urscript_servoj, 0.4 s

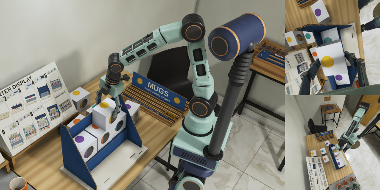R joints 4 13 24 117 -12 44 -50, 452 119 263, 14 -1 -99, -97 22 -14, 95. Torso joints 443. Base. Camera -105 1217 1388, 25 -72 -64, -91 -40 9
servoj([0.0696, 0.2294, 0.4226, 2.0429, -0.2137, 0.7720, -0.8682])
rq_move(79)
set_torso([0.443])
set_base([0.000, 0.000, 0.0000])

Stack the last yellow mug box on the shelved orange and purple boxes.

servoj([0.0960, 0.1766, 0.4300, 1.9666, -0.1624, 0.8926, -0.9323])
